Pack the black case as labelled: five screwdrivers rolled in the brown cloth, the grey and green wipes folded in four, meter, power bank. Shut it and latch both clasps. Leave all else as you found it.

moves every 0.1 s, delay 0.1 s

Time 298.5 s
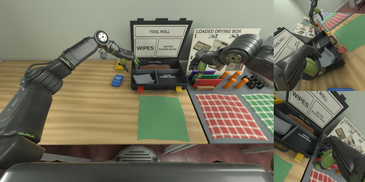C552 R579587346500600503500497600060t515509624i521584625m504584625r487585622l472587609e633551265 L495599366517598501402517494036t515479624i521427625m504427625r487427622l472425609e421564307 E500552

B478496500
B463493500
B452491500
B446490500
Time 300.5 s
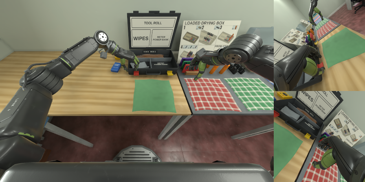C552 R579587346500600503500497600060t515509624i521584625m504584625r487585622l472587609e633551265 L495599366517598501402518494036t515479624i521427625m504427625r487427622l472425609e421564307 E500552

R491508497 L500503488499483502500
R491508497 L500503489499483501500t500503500i500497500m500497500r500497500l500497500
R491508497 L501502490499483501500i500498500
R491508497 L501502490499483501500t500503500i500497500m500497500r500498500l500498500
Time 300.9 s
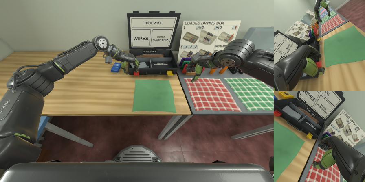C552 R576591346500600504500496600060t515509624i521584625m504584625r487585622l472586609e633552267 L496600363514599503405515471041t515481624i521425625m504425625r487424622l472422609e413564303 E500552

R492508498 L501503489499483502500
R492508498m500499500 L501503489498484502500t501503500i500498500m500498500r501498500l500497500e493491497
R492508497 L501502489498484501500l500498500e495491498
R492508497 L501503489499483501500t500503500i500498500m500498500r500497500l500497500e497493499
